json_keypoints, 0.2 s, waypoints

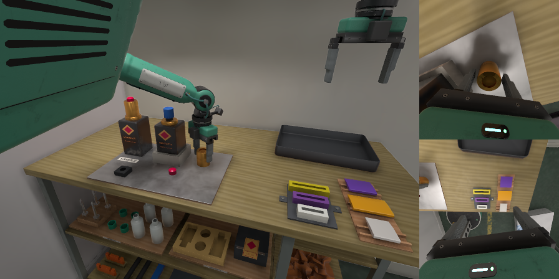R 462 -518 1141, 0 0 -100, 0 -100 0, 110. L 586 -134 844, -1 0 -100, -70 -71 0, 62. Base. Camera -83 -240 1223, 90 11 -42, 12 -99 -1
{"right": {"points": [462.4, -518.5, 1261.0, 462.1, -453.3, 1141.1, 462.2, -583.3, 1140.8]}, "left": {"points": [587.1, -134.6, 964.5, 557.6, -163.7, 844.5, 615.2, -105.0, 844.4]}, "base": [0.0, 0.0, 0.000]}

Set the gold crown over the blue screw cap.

{"right": {"points": [462.6, -518.6, 1260.9, 462.2, -453.3, 1141.1, 462.2, -583.3, 1140.8]}, "left": {"points": [587.2, -134.8, 964.1, 575.6, -145.3, 844.2, 597.1, -123.3, 844.1]}, "base": [0.0, 0.1, 0.000]}
